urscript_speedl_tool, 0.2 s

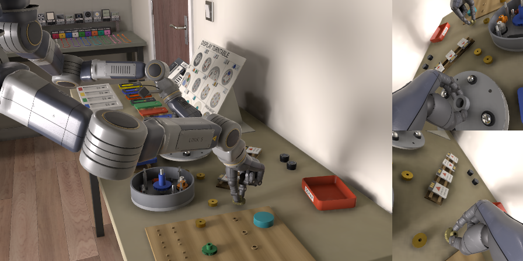R 95 567 1012, -1 100 0, 58 0 82, 3, tips 15 34 125, 16 59 126, 6 45 63, -10 43 56, -22 42 51. L -43 551 1315, 0 100 0, -81 -1 58, 24, tips 15 -26 124, 23 -65 125, 7 -65 125, -10 -43 56, -22 -42 51. Base. Camera 596, -1 36 93, 100 2 0

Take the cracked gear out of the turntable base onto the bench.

speedl(in_tool([0.001, 0.003, 0.041, 0.00, 0.00, 0.00]), a=5) # right
rq_move(255) # right
set_thumb([0.000, -0.016, 0.005]) # right
set_index([-0.002, 0.015, 0.005]) # right
set_middle([0.000, 0.000, 0.000]) # right
set_ring([0.001, -0.001, 0.006]) # right
set_little([0.003, -0.005, 0.006]) # right
speedl(in_tool([0.000, 0.000, 0.000, 0.00, 0.00, 0.00]), a=5) # left
rq_move(231) # left
set_thumb([0.000, 0.000, 0.000]) # left
set_index([0.000, 0.000, 0.000]) # left
set_middle([0.000, 0.000, 0.000]) # left
set_ring([0.000, 0.000, 0.000]) # left
set_little([0.000, 0.000, 0.000]) # left
set_base([0.000, 0.000, 0.00])
